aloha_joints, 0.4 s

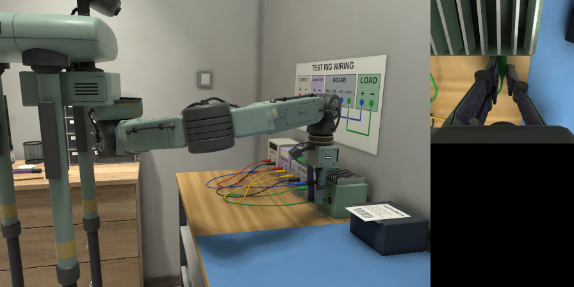R joints 60 100 -87 92 100 -93 30, 756 -127 879, 0 0 -100, 3 -100 0, 11. Torso joints 617. Base. Camera 343 -918 1194, 16 97 -19, 99 -16 0
[1.047, 1.746, -1.514, 1.601, 1.746, -1.622, 0.531, 0.09, 0.617, 0.000, 0.000, 0.000]

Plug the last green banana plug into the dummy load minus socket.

[1.024, 1.742, -1.517, 1.565, 1.740, -1.625, 0.518, 0.00, 0.617, 0.000, 0.000, 0.000]
